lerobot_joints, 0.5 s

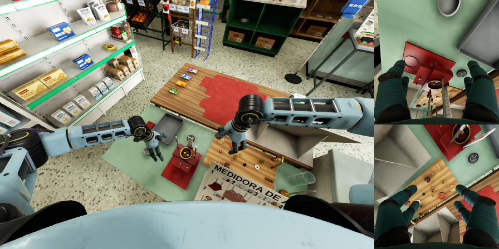R joints 95 59 -112 130 -100 74 -131, 357 -189 300, 0 1 -100, 92 38 1, 71, tips 19 -44 131, 19 44 131, -19 44 131, -19 -44 131. L joints 60 49 -96 104 -108 56 53, 397 138 160, -2 -26 -97, 100 -6 0, 112, tips 19 66 131, 19 -66 131, -19 -66 131, -19 66 131. Torso joints 875. Base. Camera 124 -2 802, 55 -1 -84, -2 -100 0
{"right_j1.pos": 94.9, "right_j2.pos": 59.4, "right_j3.pos": -112.2, "right_j4.pos": 129.7, "right_j5.pos": -99.9, "right_j6.pos": 74.0, "right_j7.pos": -131.4, "right_grip.pos": 64, "right_thumb_x.pos": 18.7, "right_thumb_y.pos": -43.9, "right_thumb_z.pos": 131.1, "right_index_x.pos": 18.6, "right_index_y.pos": 43.6, "right_index_z.pos": 131.2, "right_middle_x.pos": -18.6, "right_middle_y.pos": 44.0, "right_middle_z.pos": 131.0, "right_ring_x.pos": -18.6, "right_ring_y.pos": -44.1, "right_ring_z.pos": 131.3, "left_j1.pos": 60.5, "left_j2.pos": 49.0, "left_j3.pos": -96.5, "left_j4.pos": 103.7, "left_j5.pos": -107.8, "left_j6.pos": 55.6, "left_j7.pos": 53.3, "left_grip.pos": 100, "left_thumb_x.pos": 18.6, "left_thumb_y.pos": 66.1, "left_thumb_z.pos": 131.0, "left_index_x.pos": 18.6, "left_index_y.pos": -66.1, "left_index_z.pos": 131.0, "left_middle_x.pos": -18.6, "left_middle_y.pos": -66.1, "left_middle_z.pos": 131.0, "left_ring_x.pos": -18.6, "left_ring_y.pos": 66.1, "left_ring_z.pos": 131.0, "t1.pos": 874.5, "forward.pos": 0.0, "left.pos": 0.0, "turn_left.pos": 0.0}

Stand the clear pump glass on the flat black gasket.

{"right_j1.pos": 91.3, "right_j2.pos": 86.6, "right_j3.pos": -115.9, "right_j4.pos": 131.1, "right_j5.pos": -106.6, "right_j6.pos": 71.6, "right_j7.pos": -132.0, "right_grip.pos": 64, "right_thumb_x.pos": 18.7, "right_thumb_y.pos": -43.8, "right_thumb_z.pos": 130.9, "right_index_x.pos": 18.6, "right_index_y.pos": 43.7, "right_index_z.pos": 131.0, "right_middle_x.pos": -18.6, "right_middle_y.pos": 43.7, "right_middle_z.pos": 130.9, "right_ring_x.pos": -18.6, "right_ring_y.pos": -44.4, "right_ring_z.pos": 131.2, "left_j1.pos": 60.5, "left_j2.pos": 48.9, "left_j3.pos": -96.5, "left_j4.pos": 103.6, "left_j5.pos": -107.8, "left_j6.pos": 55.6, "left_j7.pos": 53.2, "left_grip.pos": 100, "left_thumb_x.pos": 18.6, "left_thumb_y.pos": 66.1, "left_thumb_z.pos": 131.0, "left_index_x.pos": 18.6, "left_index_y.pos": -66.1, "left_index_z.pos": 131.0, "left_middle_x.pos": -18.6, "left_middle_y.pos": -66.1, "left_middle_z.pos": 131.0, "left_ring_x.pos": -18.6, "left_ring_y.pos": 66.2, "left_ring_z.pos": 131.0, "t1.pos": 874.6, "forward.pos": 0.1, "left.pos": 0.0, "turn_left.pos": 0.0}
